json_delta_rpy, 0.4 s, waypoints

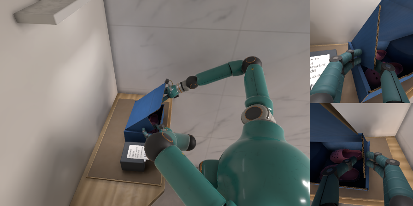R 554 -379 153, 79 35 -50, 39 -92 -4, 20, tips 0 -19 146, 12 18 147, -12 18 147. L 504 -164 125, 96 -13 -23, -11 -99 12, 0, tips 0 10 146, 12 -7 146, -12 -7 147. Base. Camera 168 449 901, 32 -69 -65, -91 -42 0

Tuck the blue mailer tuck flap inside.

{"right": {"position": {"x": -60.9, "y": -16.2, "z": 38.6}, "rotation": {"roll": -5.5, "pitch": 2.4, "yaw": 4.4}, "grip": 0.43, "thumb": {"thumb_x": 0.0, "thumb_y": -20.7, "thumb_z": 0.0}, "index": {"index_x": 0.0, "index_y": 20.2, "index_z": -0.7}, "middle": {"middle_x": 0.0, "middle_y": 20.6, "middle_z": -0.5}}, "left": {"position": {"x": -0.2, "y": 0.2, "z": -6.0}, "rotation": {"roll": -0.1, "pitch": 1.2, "yaw": -0.1}, "thumb": {"thumb_x": 0.0, "thumb_y": -14.7, "thumb_z": -7.0}, "index": {"index_x": 0.0, "index_y": 4.6, "index_z": -1.4}, "middle": {"middle_x": 0.0, "middle_y": 10.6, "middle_z": -4.0}}, "base": {"forward": 0.0, "left": -0.4, "turn_left": 0.0}}
